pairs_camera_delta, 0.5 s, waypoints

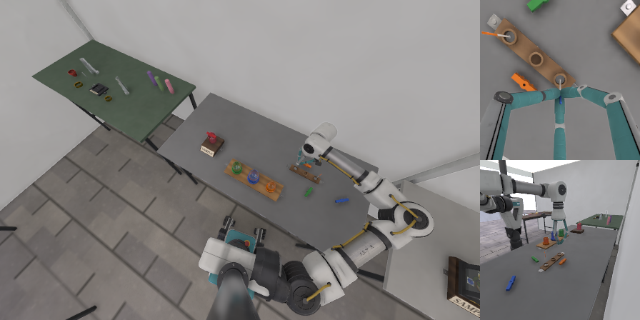R 345 17 920, 1 42 91, -94 -29 14, 0, tips 0 -6 199, 6 3 199, -6 3 199. Base. Camera 943, -1 -42 -91

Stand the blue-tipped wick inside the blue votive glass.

position x=-20 y=-14 z=-42 thumb thumb_x=+0 thumb_y=+2 thumb_z=-1 index index_x=-3 index_y=-3 index_z=-2 middle middle_x=+4 middle_y=-2 middle_z=-2 | base forward=+0 left=+0 turn_left=+0.0
